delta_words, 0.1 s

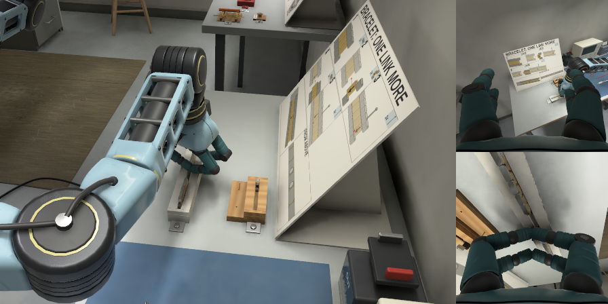R -39 498 616, 10 98 18, -86 0 51, 0, tips 19 -5 108, 19 6 108, -19 6 109, -19 -6 109. L -172 135 838, 89 30 -36, -41 15 -90, 112, tips 19 66 131, 19 -66 131, -19 -66 131, -19 66 131. Base. Camera 527, 2 60 80, 100 -3 0

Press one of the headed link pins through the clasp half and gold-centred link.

R left 1 up 10 away 3 tipaway 1 ccw 3 tipright 1t500502499i500498499m500498498r500502498 L right 0 tipaway 0 B500500500
